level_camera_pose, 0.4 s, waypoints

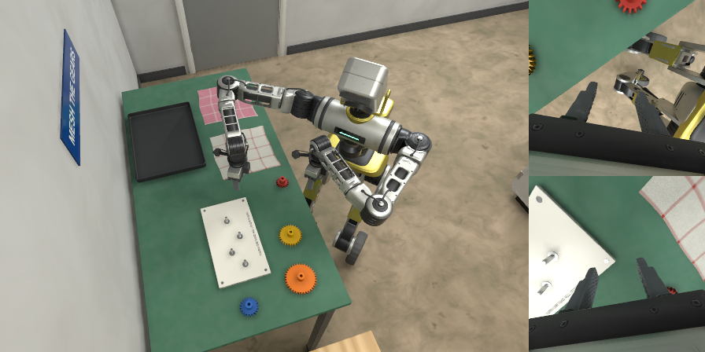R -104 1155 837, 0 100 0, 22 0 97, 56. L 191 1157 839, 0 100 0, 50 0 86, 56. Base. Camera 1259, 0 80 60, 100 0 0
R474789459500600500522500597056 L548789460500600500550500586056 B500500500

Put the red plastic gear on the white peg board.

B533496364
